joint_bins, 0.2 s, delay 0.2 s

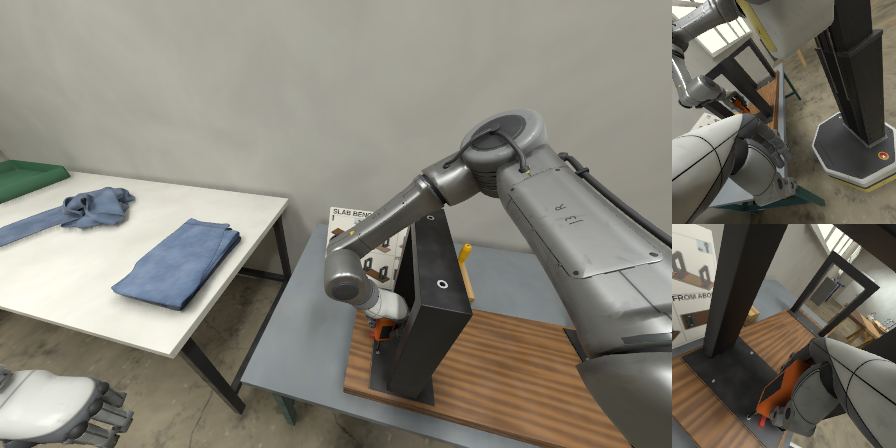R joints 101 31 -115 109 -85 85 6, 434 -135 873, 2 0 -100, -6 -100 0, 36, tips 14 24 134, 25 75 135, 7 77 135, -12 67 130. L joints -29 56 33 132 -75 96 114, 228 363 950, 0 0 -100, -6 100 0, 22, tips 15 -32 134, 26 -70 135, 7 -69 135, -11 -44 71. Torso joints 708. Base. Head -2 37. Camera 139 0 1421, 79 -3 -61, -4 -100 0

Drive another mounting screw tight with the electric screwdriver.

128 128 128 128 128 128 128 51 128 128 128 128 128 128 128 128 128 128 128 128 128 128 128 128 128 128 128 54 128 128 128 128 128 128 128 128 128 128 128 128 128 128 128 128 128 128
